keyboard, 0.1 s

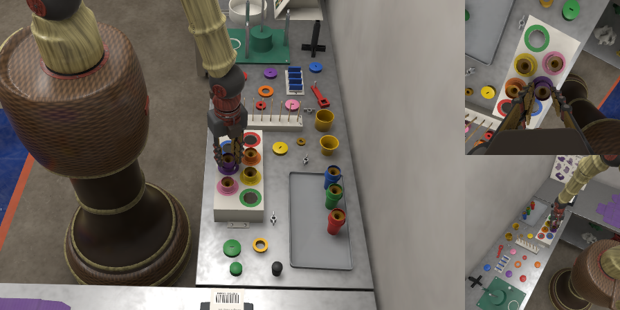R -16 982 779, 0 100 0, -90 0 -44, 36. Camera 1093, 0 78 62, 100 0 0

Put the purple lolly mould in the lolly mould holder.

> f4 s1 x5
